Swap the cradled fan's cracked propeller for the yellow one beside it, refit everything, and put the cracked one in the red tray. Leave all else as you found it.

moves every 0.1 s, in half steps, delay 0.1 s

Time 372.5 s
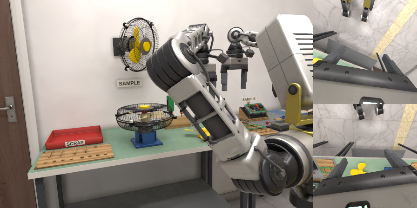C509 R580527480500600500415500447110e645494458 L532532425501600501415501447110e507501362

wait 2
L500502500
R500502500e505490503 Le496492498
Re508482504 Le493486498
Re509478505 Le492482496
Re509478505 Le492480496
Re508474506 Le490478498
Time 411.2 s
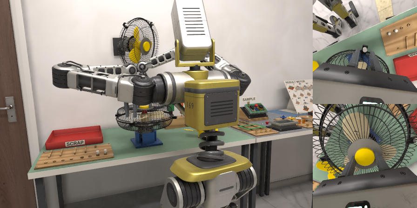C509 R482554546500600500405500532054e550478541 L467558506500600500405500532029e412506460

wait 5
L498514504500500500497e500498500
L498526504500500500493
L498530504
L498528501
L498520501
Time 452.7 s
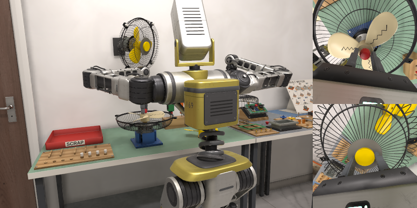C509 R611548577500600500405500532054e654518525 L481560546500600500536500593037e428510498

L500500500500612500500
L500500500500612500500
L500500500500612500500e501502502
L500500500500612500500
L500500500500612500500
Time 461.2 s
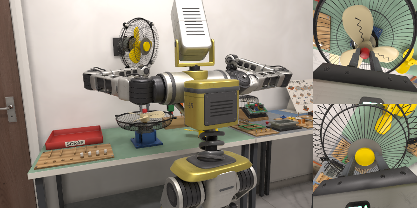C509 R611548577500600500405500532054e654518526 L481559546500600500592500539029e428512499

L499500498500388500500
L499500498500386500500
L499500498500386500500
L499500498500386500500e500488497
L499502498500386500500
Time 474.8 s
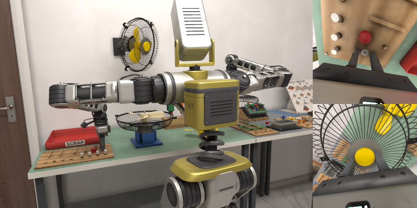C509 R611548577500600500405500532054e654518526 L427602520500600500463500593032e410524454

L500460500500500500503
L500430500
L501412502500500500508
L504402502
L504398502499500498509e502470496
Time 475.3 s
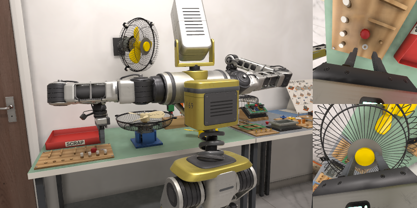C509 R611548577500600500405500532054e654518526 L427589520500600500463500593043e410521451

L505396503
L508396504500498500510
L522408505500488500500
L538422508500476500505
L549446509498468501500
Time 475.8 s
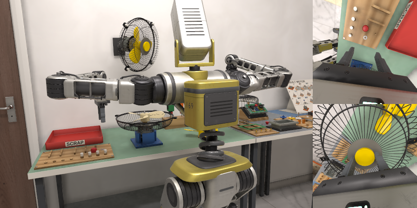C509 R611548577500600500405500532054e654518526 L429562520500600500459500591062e410514451

L553470508498466501504
L555488509500464500500
L555496509500464497504e506482529
L552498509499464498500
L553498508500462500503
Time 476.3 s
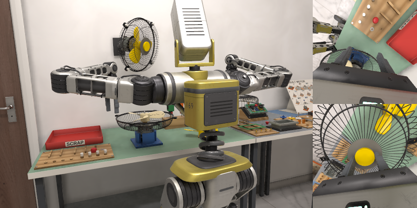C509 R611548577500600500405500532054e654518526 L443554523500600500433500574075e411509459

L553500508500462500500
L550500507500464500500
L542498507500472500500
L529498504502480499500
L515500503
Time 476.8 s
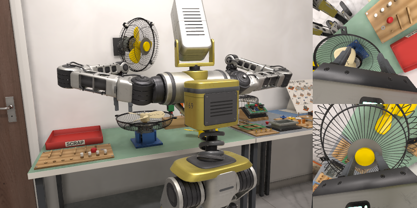C509 R611548577500600500405500532054e654518526 L456553525499600500413500550078e414506468

L504500502500496500503
L500500500
hold
hold
hold
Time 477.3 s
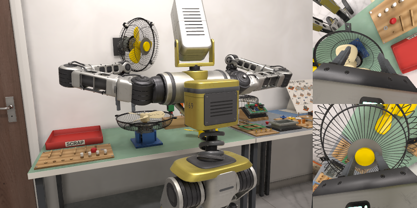C509 R611548577500600500405500532054e654518526 L458553525500600500411500545081e414506470

hold
B500500499
B500500496
B500500494
B500500493
B500500491
B500500489
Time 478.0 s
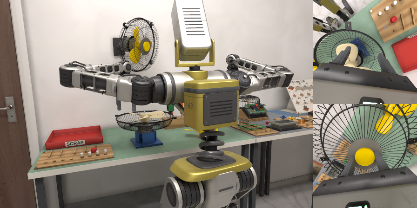C509 R612548576500600500406500534054e655518524 L459553526500600500412500547081e414506471

B500500488
B500500487
B500500485
B500500484
B500500483
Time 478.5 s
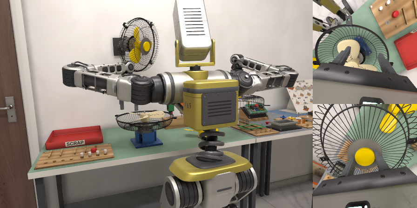C509 R618548572500600500407500538054e658518518 L463553530500600500414500551081e415506477

B500500483
B500500482
B500500482
B500500483
B500500483
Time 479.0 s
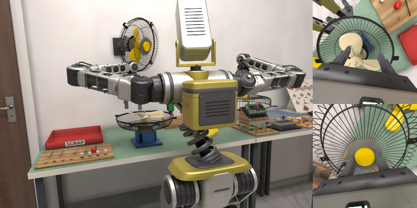C509 R625548567500600500410500544054e662518511 L467553535500600500417500556081e416506485

B500500483
B500500484
B500500485
B500500486
B500500487
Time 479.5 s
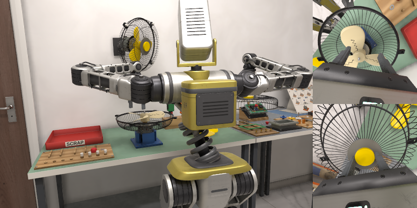C509 R631548562500600500413500549054e665518503 L472553539500600500421500561081e418506493

B500500488
B500500490
B500500492
B500500493
B500500495
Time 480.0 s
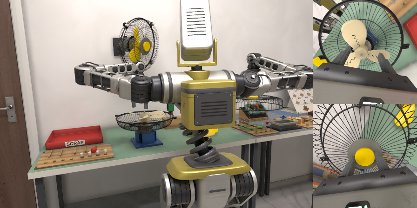C509 R635548558500600500415500553054e666518498 L475553542500600500423500564081e419506498

B500500497
B500500497
B500500489
B500500479
B500500476
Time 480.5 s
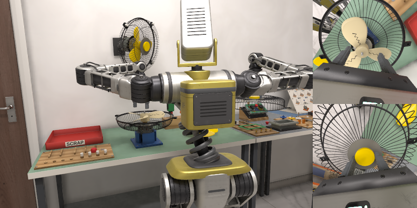C509 R638548555500600500417500555054e668518493 L478553544500600500425500567081e421506503

B500500485
hold
hold
hold
hold
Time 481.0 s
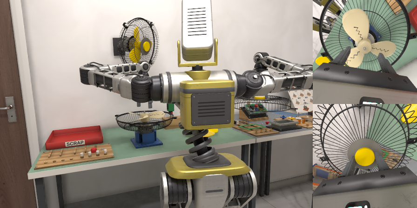C509 R641548551500600500419500558054e668518490 L481553546500600500428500569081e422506506

L500514500500500500491
L500528500500500500482
L500540500
L503542500
L502534499
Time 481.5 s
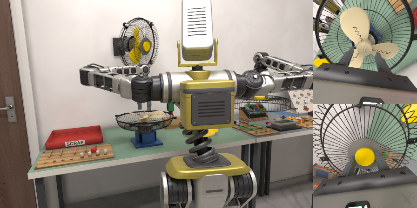C509 R642548551500600500419500558054e668518490 L481558546500600500428500569063e422508506

L500524500
L500512500
L500504500
hold
L500500500500502500460
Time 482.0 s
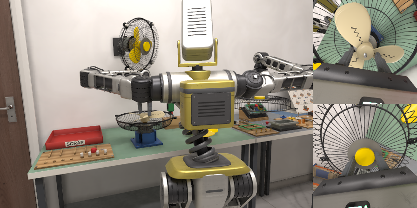C509 R642548551500600500419500558054e668518490 L481564546500600500428500569063e422510507

L500500500500502500460
L500500500500500500460
L500502500500500500490
L500502500499500498490
L500502500499500498490
hold
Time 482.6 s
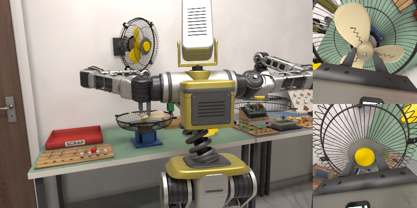C509 R642548551500600500419500558054e668518490 L481564547500600500428500570050e422510507

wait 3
L500486500
L500468500
L500452500
L500442500
L500438500e506470498
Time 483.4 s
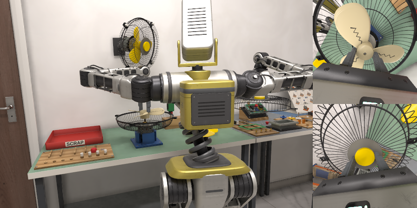C509 R642548551500600500419500558054e668518490 L481558547500600500428500570050e422508506

L500440500
L502450499
L497462497
L480480491500502500500
L458496481500504500500
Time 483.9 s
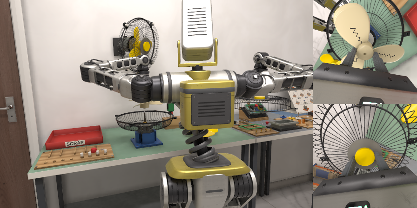C509 R642548551500600500419500558054e668518490 L481544546500600500428500570050e423502506

L431508467500508500500
L413512458500512500500
L402512454500512500500
L400512455500512500500
L398512465500512500500
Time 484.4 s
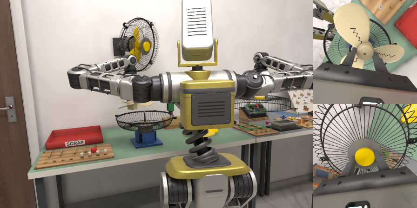C509 R641548551500600500419500558054e668518490 L460546536500600500435500576050e412512483

L396512478500514503500
L392512496500514503500
L394512513500514500500
L397512529500514500500
L399512538501516502500
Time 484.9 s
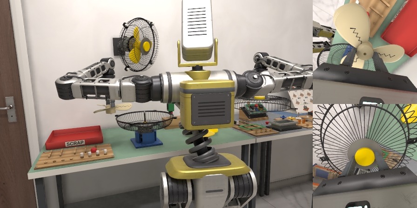C509 R642548551500600500419500558054e669518490 L435549533501600500444500583050e410518471

L399514545500516503500
L401516546501514502500
L405524548501514502500e506488532
L409534550501516502500
L417546553501516502500
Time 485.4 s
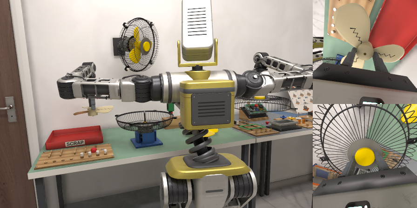C509 R641548551500600500419500558054e668518490 L408553544501600500456501590050e410517475

L425562554500514503500
L432568556503512503500
L437572555501514502500
L444576552501512502500
L453580547501510502500
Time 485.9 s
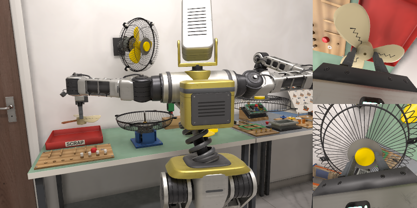C509 R642548551500600500419500558054e668518490 L387571558501600499469501595050e415518494

L469586531501508502500
L487586519
L498570510
L501550504501500502500
L501526502
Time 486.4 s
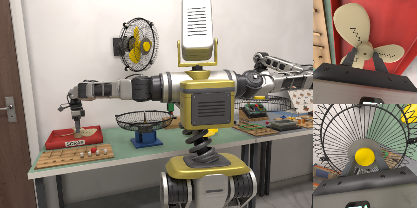C509 R641548551500600500419500558054e668518490 L381590563500600500473501596050e419525503

L501508502500500500516
L501502502500500500500
hold
hold
hold
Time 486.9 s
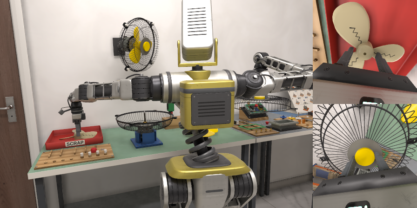C509 R642548551500600500419500558054e668518490 L381593564500600500473500596066e419527504

hold
L500476500e498482494
L503452497e491470486
L520430486
L537422472
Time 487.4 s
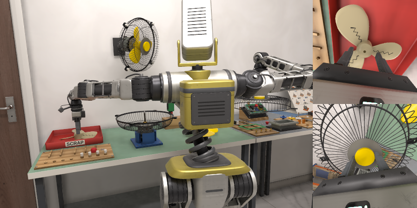C509 R642548551500600500419500558054e668518490 L382587563500600500473500596066e417522500

L558434457500502500500
L574454449
L582464442499502498500
L585464440500504497500
L587464438
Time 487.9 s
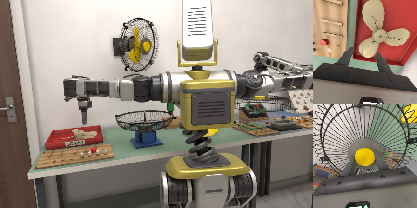C509 R642548551500600500419500558054e668518490 L397573552499600500474500597066e411519482

L588464440499502498500
L589464441499502498500
L590466443499504498500
L593468449
L598472458497502497500
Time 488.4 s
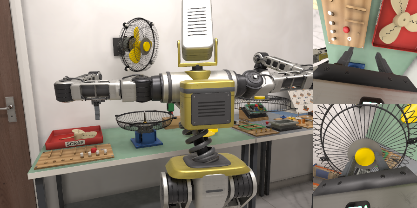C509 R642548551500600500419500558054e669518490 L421564537499600501477499597066e410520466

L602476467497502497500
L607480476499504498500
L611482483
L612484487499502498500
L612484490499502498500e509472573
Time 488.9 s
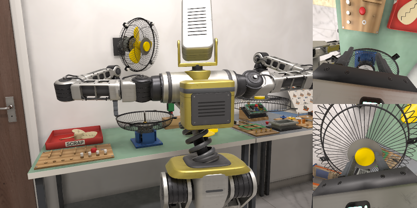C509 R642548551500600500419500558054e668518490 L448557528499600500479499598066e410519470

L613486492e514462582
L612486497499504498500e524456594
L613490502e533456602
L613496510e550456610
L612500519500502497500
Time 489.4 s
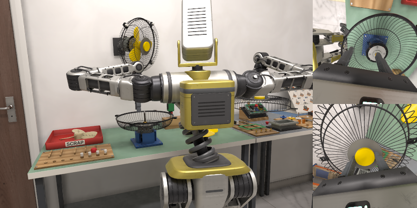C509 R642548551500600500419500558054e668518490 L477554527499600500482500598066e415509493

L612504529500504497500
L610508536
L607510541499502498500
L605512542499502498500e593486581
L605514542500504497500e597490570
